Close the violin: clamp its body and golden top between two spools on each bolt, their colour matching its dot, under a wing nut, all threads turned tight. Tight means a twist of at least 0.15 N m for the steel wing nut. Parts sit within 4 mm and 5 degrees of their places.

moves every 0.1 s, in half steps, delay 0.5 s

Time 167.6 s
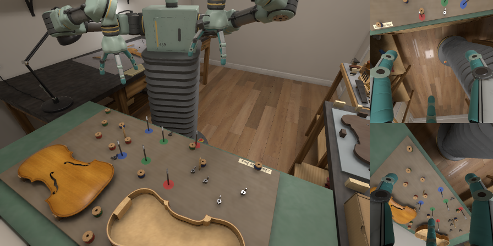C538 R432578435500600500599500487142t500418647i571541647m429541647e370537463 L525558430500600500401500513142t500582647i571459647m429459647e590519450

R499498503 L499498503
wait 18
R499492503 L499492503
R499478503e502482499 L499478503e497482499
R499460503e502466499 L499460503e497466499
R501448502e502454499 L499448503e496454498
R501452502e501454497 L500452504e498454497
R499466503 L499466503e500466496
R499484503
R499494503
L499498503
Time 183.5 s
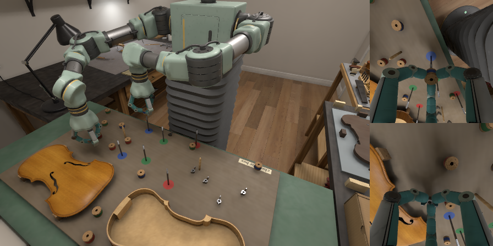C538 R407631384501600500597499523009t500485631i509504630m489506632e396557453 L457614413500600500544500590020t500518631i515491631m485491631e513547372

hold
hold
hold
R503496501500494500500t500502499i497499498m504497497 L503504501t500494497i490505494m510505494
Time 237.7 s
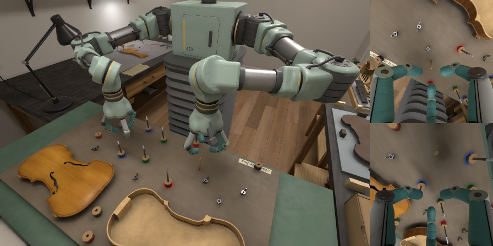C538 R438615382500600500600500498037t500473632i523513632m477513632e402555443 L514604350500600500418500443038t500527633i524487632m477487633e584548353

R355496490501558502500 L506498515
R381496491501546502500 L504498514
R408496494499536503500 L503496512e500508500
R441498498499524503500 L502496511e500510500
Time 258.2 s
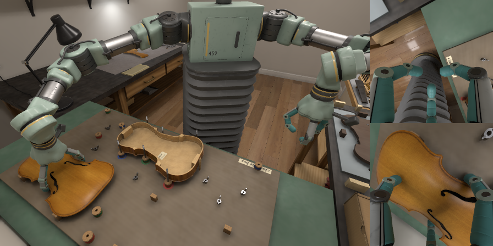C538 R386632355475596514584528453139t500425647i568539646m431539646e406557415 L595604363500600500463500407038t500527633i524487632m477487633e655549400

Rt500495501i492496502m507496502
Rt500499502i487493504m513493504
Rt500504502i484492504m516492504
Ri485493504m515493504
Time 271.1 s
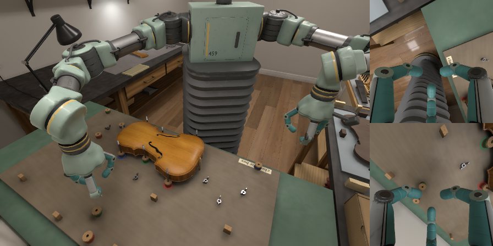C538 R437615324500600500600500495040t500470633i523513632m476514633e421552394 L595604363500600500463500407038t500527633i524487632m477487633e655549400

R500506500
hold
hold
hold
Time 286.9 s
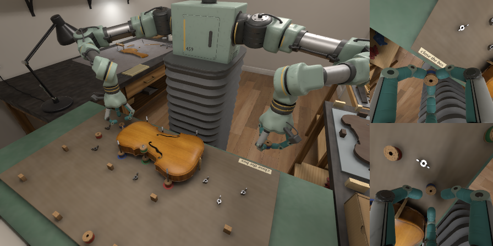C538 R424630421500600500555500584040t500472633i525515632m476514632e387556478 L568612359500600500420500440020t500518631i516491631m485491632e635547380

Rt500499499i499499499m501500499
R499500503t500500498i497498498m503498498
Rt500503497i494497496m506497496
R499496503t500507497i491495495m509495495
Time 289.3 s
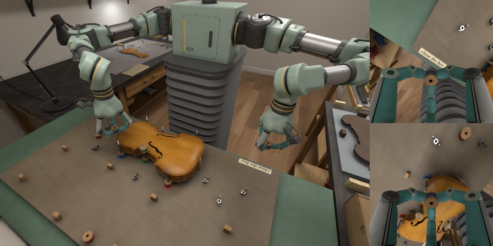C538 R436612378500600501552499585020t500482631i516509631m485509631e402547441 L568612359500600500420500440020t500518631i516490631m485491632e635547380

hold
hold
hold
hold
hold
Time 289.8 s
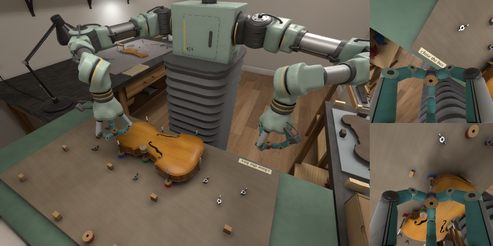C538 R436612375500600500552500586020t500482631i516509631m485509631e404547439 L568612359500600500420500440020t500518631i516490631m485491632e635547380

R498498504
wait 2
R499502505t500507496i491494495m510495495
R500508504t500508495i490494494m510495494
R499520503
R499530503m510495493
R499536503
R499532503
R499524503
R499514503 Lt500496498i492504495m508503495
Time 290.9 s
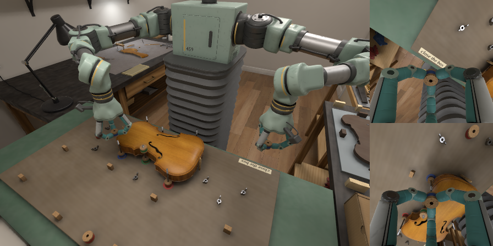C538 R436612376500600500552500586020t500482631i516509631m485509631e404548439 L568612359500600500420500440020t500518631i516490631m485491632e635547380

R499508503
hold
hold
hold
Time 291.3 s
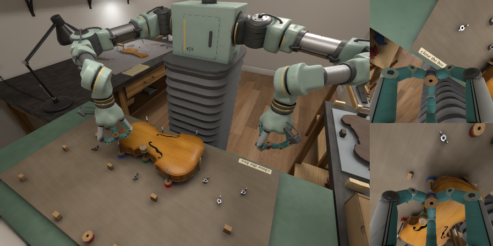C538 R436617375500600500552500586020t500482631i516509631m485509631e405551439 L568612359500600500420500440020t500518631i516490631m485491632e635547380

hold
R500502504t500507496i491495495m509495495
R500508504
R500520504t500506496i492495495m508496495
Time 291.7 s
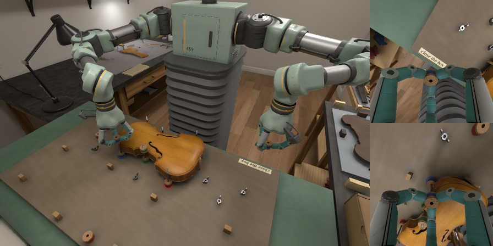C538 R436620375500600500552500586020t500482631i516509631m485509631e405552439 L568612359500600500420500440020t500518631i516490631m485491632e635547380

R498528504
R498530504t500506497i492495496
R498524504t500504498i494497497m506497497
R500514504500494500500t500501499i498499499m502499499
R500506504500492500500t500499500i501500500m499500500
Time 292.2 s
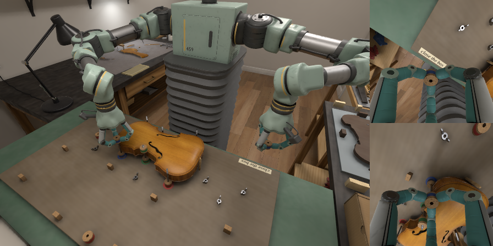C538 R436620375500600500552500586020t500482631i516509631m485509631e405553439 L568612359500600500420500440020t500518631i516490631m485491632e635547380

R500500504500496500500t500498500i502501500m498501500
R499496503500504500500t500500499i501500500m500501500
R499486503t500499500i501501500m499501500
R498470504t500493501i505503500m494504500
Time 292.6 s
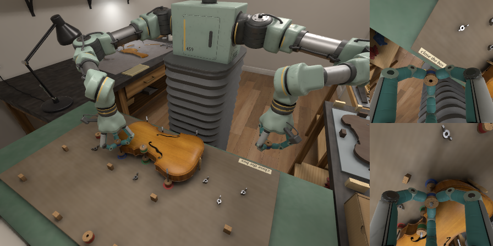C538 R436625375500600500552500586020t500482631i516509631m485509631e406555439 L568612359500600500420500440020t500518631i516490631m485491632e635547380

R492444510t500490502i506504500m492505500
R481424518t500493501i506503501
R459426536i504502501m496502501
R437440555
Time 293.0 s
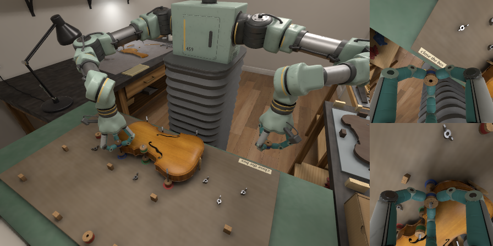C538 R436625376500600500550500586024t500480631i517510631m483510632e406556439 L568612359500600500420500440020t500518631i516490631m485491632e635547380

R410472576500502500500
R392502592
R382540600
R386564598500502500500
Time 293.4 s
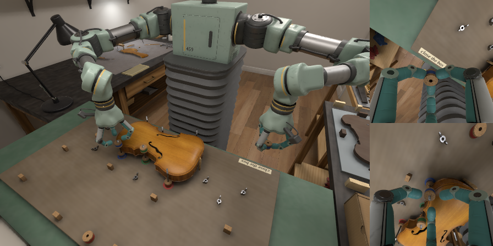C538 R434617377500600500551500586039t500471633i523513632m476514632e404552440 L568612359500600500420500440020t500518631i516490631m485491632e635547380

R401574584
R423568566
R448552545
R469534530
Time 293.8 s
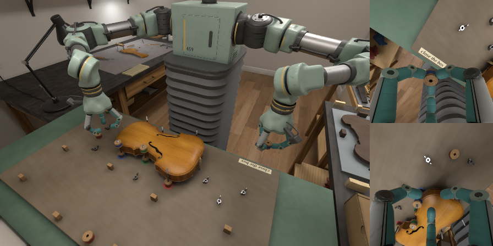C538 R421613388500600500552500585041t500471633i524514632m475514633e396547451 L568612359500600500420500440020t500518631i516490631m485491632e635547380

R484516516
hold
R498500504
hold
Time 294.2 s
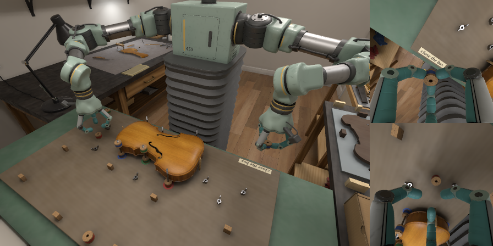C538 R406624401500600500553500585041t500471633i524514632m475514633e389552467 L568612360500600500420500440020t500518631i516490631m485491632e635547380

hold
R501498502 Lt500496499i492505495m509502495
hold
R503498501
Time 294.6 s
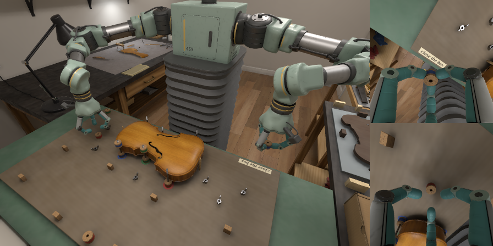C538 R403628403500600500553500585041t500471633i524514632m475514633e388554471 L568612359500600500420500440020t500518631i516490631m485491632e635547380

hold
hold
hold
hold
R501508502
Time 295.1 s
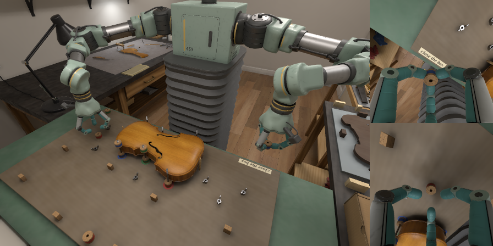C538 R403628403500600500553500585041t500471633i524514632m475514633e388554471 L568612359500600500420500440020t500518632i516490631m485490632e635547380

R501520502
R501542502
R499556503
R499558503 Lt500496497i491504494m508504495
R499546503t500505500i497498500m504498500
R499528503t500513500i490494500m511494500
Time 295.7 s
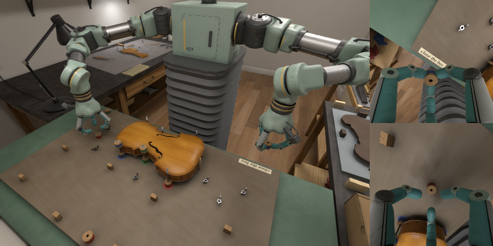C538 R403628403500600500553500585041t500471633i524514632m475514633e388554471 L568612359500600500420500440020t500518632i516490631m486490632e635547380

Ri490494500
R501504502t500500499i499499499m502499499
Rt500500498i497498497m503498497
Rt500503497i494497495m506497495
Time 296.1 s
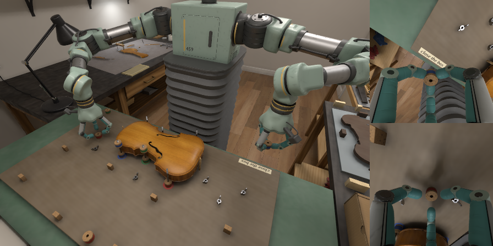C538 R403636403500600500553500585041t500471633i524514632m475514633e389558470 L568612359500600500420500440020t500518632i516490631m485490632e635547380

R501496502t500506497i492496495m508495495
R499482503t500506497i493496496m507496496
R501464502i493496497
R510430501500498500500t500505498
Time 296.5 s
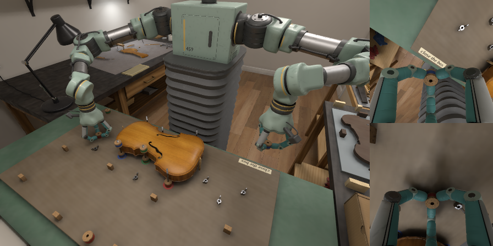C538 R403640403500600500553500585022t500482633i517510633m483510633e390560470 L568612359500600500420500440020t500518631i516490631m485490632e635547380

R523402500500496500500m507496496
R549378497500490500500i493496496
R578374494500484500500
R611392491500476500500
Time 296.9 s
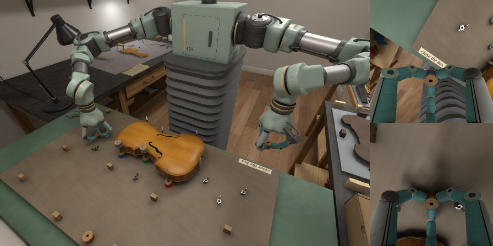C538 R403639403500600500553500585021t500482631i516509630m484509631e390560469 L568612359500600500420500440020t500518631i516490631m485490632e635547380

R636420487502468499500
R654452486502460499500
R663474485502452499500
R668490485500448500500
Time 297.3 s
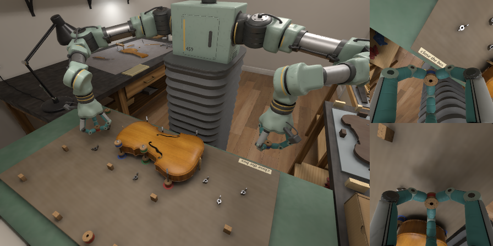C538 R406627402500600499551501586020t500482631i516509631m484509631e389553470 L568612359500600500420500440020t500518631i516490631m485490632e635547380

R669496484500446500500
R671498483500446500500
R671498483500446500500
R672498485500444500500
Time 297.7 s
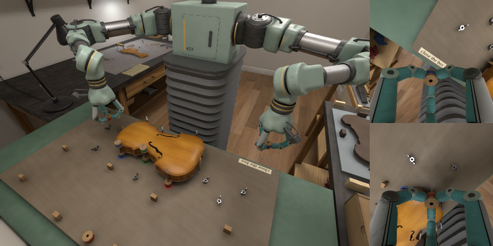C538 R425613400500600500537500593020t500482631i516509631m484509631e391546461 L568612359500600500420500440020t500518631i516490631m485490632e635547380

R670498486499444498500
R670498486499446498500
R668498485499450498500 Lt500496499i491503495m507504496
R661498486500456500500
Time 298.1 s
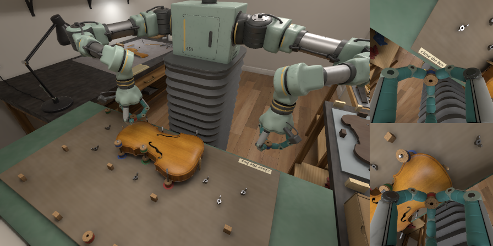C538 R451612397499600500510500600020t500482631i516509631m484509631e400546444 L568612359500600500420500440020t500518631i516490631m485490632e635547380

R650498486500462500500
R624498490500470500500e607506446
R598498493499478498500
R565498496499486498500
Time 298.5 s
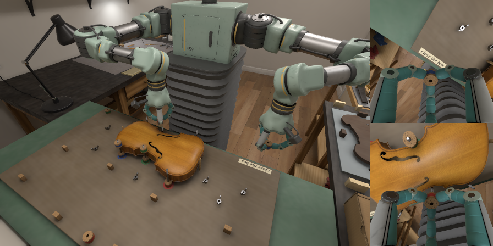C538 R478612393499600500479500598020t500482631i516509631m484509631e417546426 L568612359500600500420500440020t500518631i516490631m485490632e635547380

R538496498
R519496500
hold
hold
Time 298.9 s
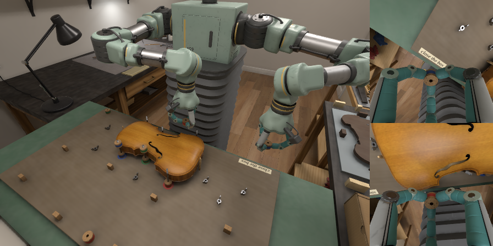C538 R502612390499600500458499591020t500482631i516509631m484509631e437546413 L568612359500600500420500440020t500518632i516490631m485491632e635547380

hold
R499498503
hold
Ri492496495m507497496
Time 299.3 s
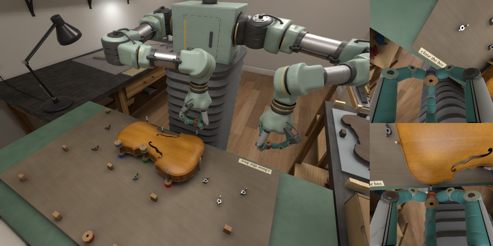C538 R511612390499600500453500588020t500482631i516509631m484509631e444546410 L568612359500600500420500440020t500518632i516490631m485491632e635547379

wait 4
R498498504
hold
hold
R498502504t500506497i489495493m510495495 Lt500496497i492505495m509503495
R498508504t500507496m511495494
R498520504i489494492
R498530504
R499534503
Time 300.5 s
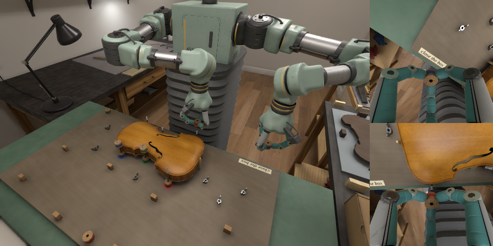C538 R511612389500600500453500588020t500482631i516509631m484509631e445547410 L568612359500600500420500440020t500518632i516490631m485491632e635547380

R499532503
R499522503
R499514503
R499506503
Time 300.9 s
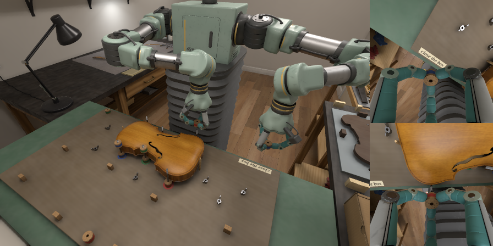C538 R511613390500600500453500588020t500482631i516509631m484509631e444547410 L568612359500600500420500440020t500518631i516490631m485490632e635547380

hold
hold
hold
R499502503
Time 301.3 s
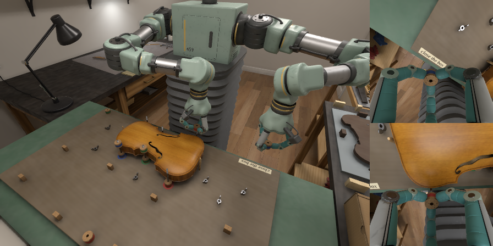C538 R511618390500600500453500588020t500482631i516509631m484509631e445551411 L568612359500600500420500440020t500518631i516490631m485490632e635547380

R499510503t500505497i490495493m510496494 L501498502
R499520503
R499528503t500505498i491496494m509497495
R499528503
R498522504500498500500t500503499i493497496m506497497
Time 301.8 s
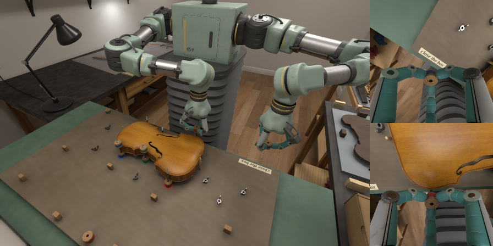C538 R511620390500600500453500588020t500482631i516509631m484509631e445552411 L568612359500600500420500440020t500518631i516490631m485490632e635547380

R499514503500494500500t500501499i497499499m502499499
R499506503500492500500t500499500i501500500m499500500
R499500503500496500500t500498500i502501500m498501500
R499496503500504500500t500500499i500500499m500500499 L498496504
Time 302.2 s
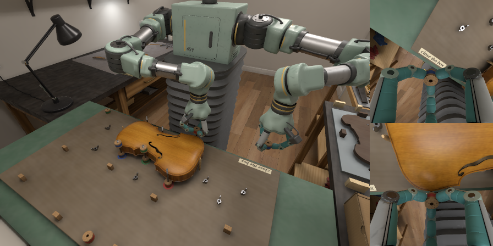C538 R511622390500600500453500588020t500482631i516509631m484509631e445553411 L568612359500600500420500440020t500518631i516490631m485490632e635547380

R499486503t500499500i501501500m499501500 L491496508
R498470504t500493501i505503500m495503500 L478496513500502500500
R489446509t500490502i508505501m492505501 L454496525500504500500e465506467
R477426516t500492501i506504501m494504501 L428496535500506500500
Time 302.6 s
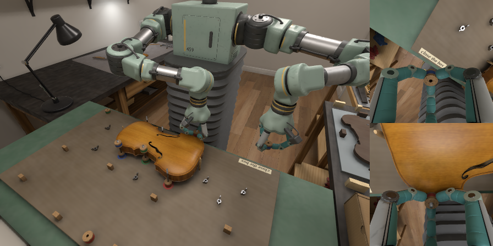C538 R511626389500600500451500587021t500481632i516509631m484510632e445555411 L568612359500600500420500440020t500518631i516490631m485490632e635547380

R450426529t500497500 L398496551500510500500
R423440543 L376496561499512498500
R393462559500502500500e397482549 L358496570499516498500
R372480571e376492569 L349496575500520500500
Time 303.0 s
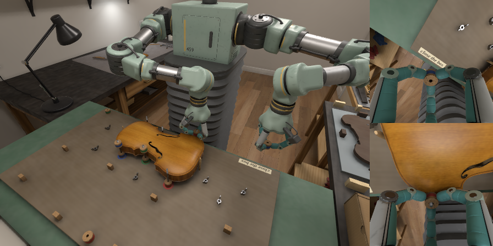C538 R511624390500600500452500588026t500479632i518510631m482511632e445555411 L567612360500600500420500440020t500518631i516490631m485490632e634547379

R357490580 L347498579500524500500
R350496584500502500500 L345498580500526500500
R345496587 L347498579500530500500
R345498587500502500500 L347496579501532502500
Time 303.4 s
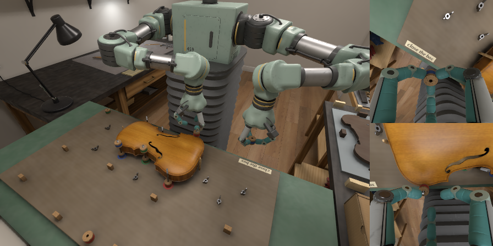C538 R505614393500600500452500588040t500472633i524514632m476514632e438547413 L554612366500600500417500444020t500518631i516490631m485490632e623550370

R343498588 L345496580501532502500
R343498588500504500500 L345496580501532502500
R343498588 L344498578498530501500
R343498588501504502500 L344498578498528501500
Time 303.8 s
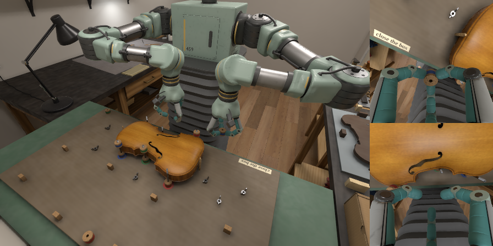C538 R484612404500600500453500588040t500472632i524514632m476514632e418546425 L530612377500600500411500454020t500518631i516490631m485490632e596555357

R343498588 L345498580498526501500
R345498587501502502500 L348496578501522502500
R345506587 L355496574501520502500e350500565
R346520586500504500500 L366496568501516502500
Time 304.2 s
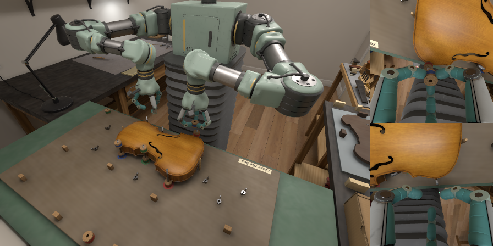C538 R459612417500600499454501589040t500472632i524514632m476514632e397543448 L506612389500600500405500470020t500518631i516490631m485490632e565558354

R353544582 L390498558501512502500
R362566577 L415498545499508503500
R385574565 L446498530
R409568551 L468498517499504503500
